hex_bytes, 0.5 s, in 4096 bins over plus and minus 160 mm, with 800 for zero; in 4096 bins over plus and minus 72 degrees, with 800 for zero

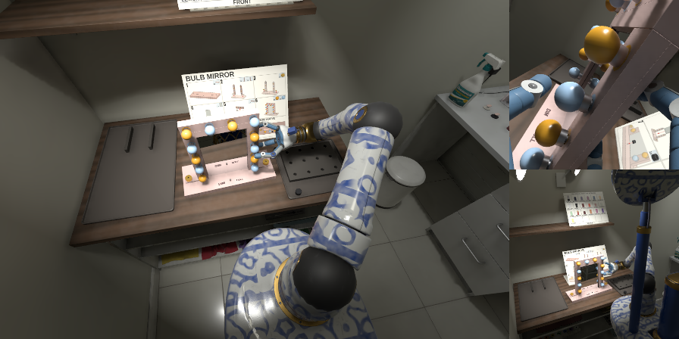R -2 584 517, -97 0 -24, -24 0 97, 83, tips 0 -56 147, 38 24 147, -41 25 146. Base. Head -10 55. Camera 756, 0 82 57, 100 0 0

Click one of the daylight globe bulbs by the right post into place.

8057F67FE800800800C0A8009DF7776226F07199E86F3725800800800800800
